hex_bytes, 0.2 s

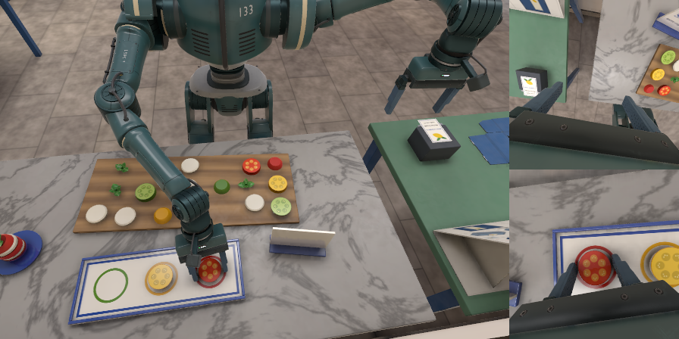R -91 700 188, 13 91 -40, -95 0 -30, 64. L 391 436 497, 0 100 0, -100 0 -6, 110. Base. Camera 1585, 2 82 58, 100 -3 0

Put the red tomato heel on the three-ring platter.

80080080080080080056B800800800800800800000800800800
